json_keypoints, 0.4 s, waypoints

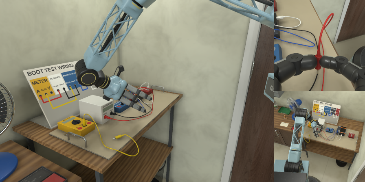R 688 -219 132, -47 -68 -57, -81 59 -3, 3, tips 0 -16 157, 30 94 176, 0 10 160, -30 94 176. Base. Camera 449 605 452, 24 -92 -32, -97 -26 0
{"arm": {"points": [744.8, -138.2, 200.6, 697.5, -226.0, 132.8, 679.2, -212.6, 132.1], "thumb": [0.0, -15.9, 157.1], "index": [30.3, 94.1, 175.8], "middle": [0.0, 10.2, 160.0], "ring": [-30.3, 94.1, 175.9]}, "base": [0.0, 0.0, 0.000]}

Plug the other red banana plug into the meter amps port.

{"arm": {"points": [735.2, -37.2, 179.0, 737.2, -147.7, 131.4, 717.3, -146.0, 130.6], "thumb": [0.0, -3.1, 149.9], "middle": [0.0, -11.9, 144.9]}, "base": [-0.1, 0.0, 0.000]}
